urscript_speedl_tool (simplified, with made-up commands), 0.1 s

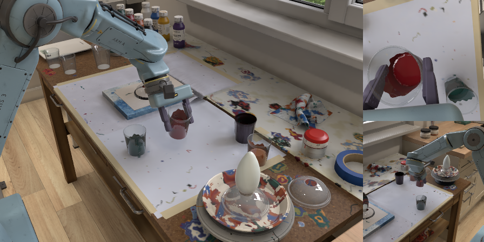R -37 489 748, 27 87 -41, -84 0 -54, 53. Base. Camera 604, -1 54 84, 100 2 0

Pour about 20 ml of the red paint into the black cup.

speedl(in_tool([-0.040, -0.210, -0.006, -0.02, -0.46, -0.02]), a=5)
rq_move(80)
set_base([0.000, 0.000, 0.00])
